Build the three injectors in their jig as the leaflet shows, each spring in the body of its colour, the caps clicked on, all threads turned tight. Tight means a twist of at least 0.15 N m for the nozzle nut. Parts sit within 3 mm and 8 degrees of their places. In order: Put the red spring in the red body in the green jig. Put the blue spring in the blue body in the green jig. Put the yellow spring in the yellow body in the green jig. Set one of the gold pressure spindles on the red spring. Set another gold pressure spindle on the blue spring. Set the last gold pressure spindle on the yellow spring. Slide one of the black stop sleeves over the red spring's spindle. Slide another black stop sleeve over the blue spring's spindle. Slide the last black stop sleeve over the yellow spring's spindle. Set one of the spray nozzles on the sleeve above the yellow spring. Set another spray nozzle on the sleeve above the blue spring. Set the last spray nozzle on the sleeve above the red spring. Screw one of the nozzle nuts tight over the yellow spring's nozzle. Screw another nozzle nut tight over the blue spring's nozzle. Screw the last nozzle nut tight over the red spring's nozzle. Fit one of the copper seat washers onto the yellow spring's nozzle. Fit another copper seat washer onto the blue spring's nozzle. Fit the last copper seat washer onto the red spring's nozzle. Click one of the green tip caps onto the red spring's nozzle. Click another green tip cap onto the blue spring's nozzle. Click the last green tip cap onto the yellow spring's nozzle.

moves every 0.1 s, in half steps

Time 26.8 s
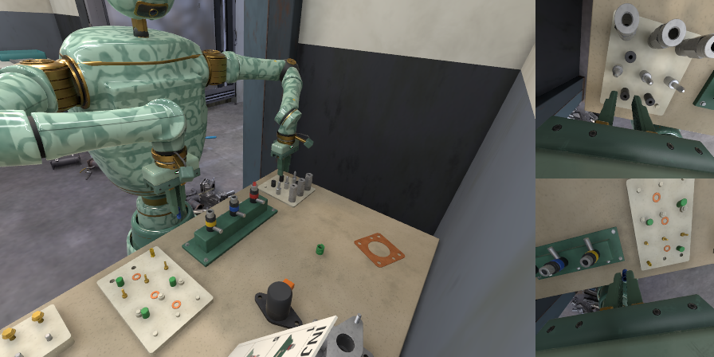C531 R455605376500600500438500422009e400544329 L520631467501600501438501422027e521550534

R579474563
R580478564
R579484566
R578494564
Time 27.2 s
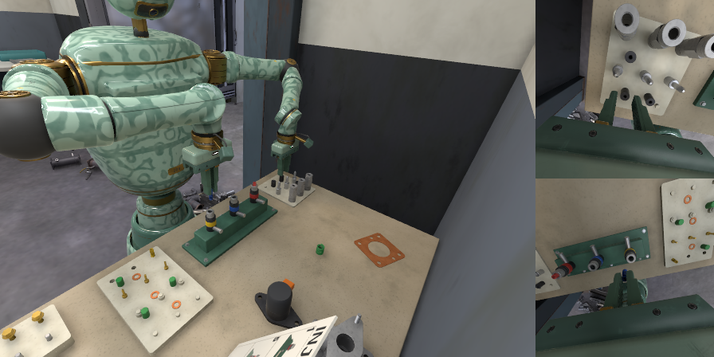C531 R470601388499600500438500422009e420542338 L520631467501600501438501422027e521550534

R572504558
R550516538500500497500
R526522519
R508518506
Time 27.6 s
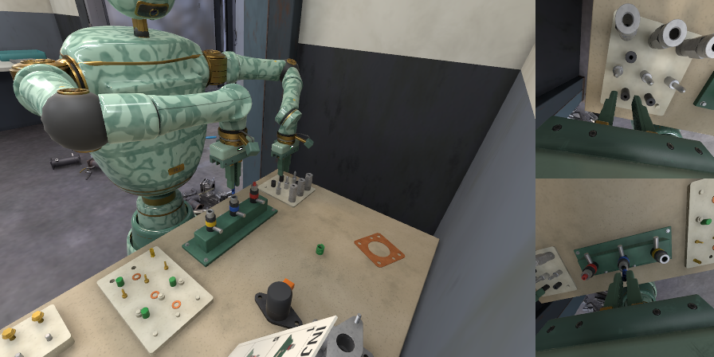C531 R483603399500600500438500422009e431543347 L520631467501600501438501422027e521550534

hold
hold
hold
R499502501
